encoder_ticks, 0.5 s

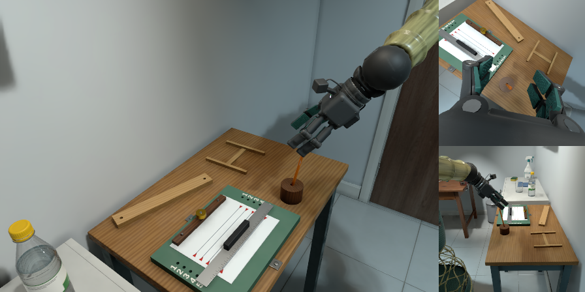R joints 140 35 68 131 -94 -57 -104, 594 22 980, 59 26 -76, 41 -91 0, 80. Torso joints 397. Base. Camera 308 639 1375, 56 -63 -53, -77 -64 -4
3639,2451,2817,3544,980,1401,866,80,397,0,0,2048

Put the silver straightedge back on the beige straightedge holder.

3636,2307,2842,3488,999,1373,997,92,397,0,0,2048
